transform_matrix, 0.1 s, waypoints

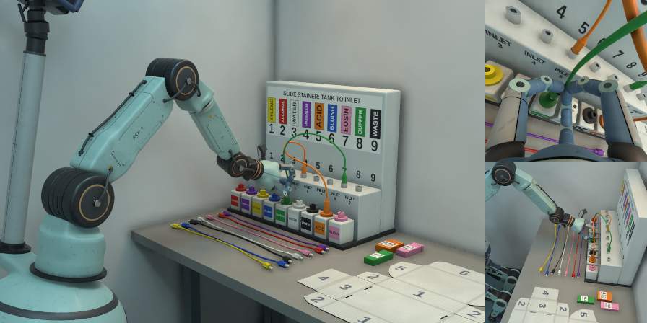R 713 97 145, 91 0 -41, 1 -100 2, 1, tips 0 -12 133, 7 4 132, -4 3 131. Base. Camera -595 -1218 610, 63 75 -21, 76 -65 0
matrix: 0.405 0.005 0.914 0.713 0.019 -1.000 -0.002 0.097 0.914 0.018 -0.405 0.145; gripper: 0.001; thumb: 0.000 -0.012 0.133; index: 0.007 0.004 0.132; middle: -0.004 0.003 0.131
base: 0.000 0.000 0.000

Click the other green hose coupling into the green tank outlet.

matrix: 0.397 0.003 0.918 0.714 0.018 -1.000 -0.005 0.096 0.918 0.019 -0.397 0.139; gripper: 0.000; thumb: 0.000 -0.001 0.126; index: -0.007 -0.004 0.121; middle: 0.007 -0.004 0.121
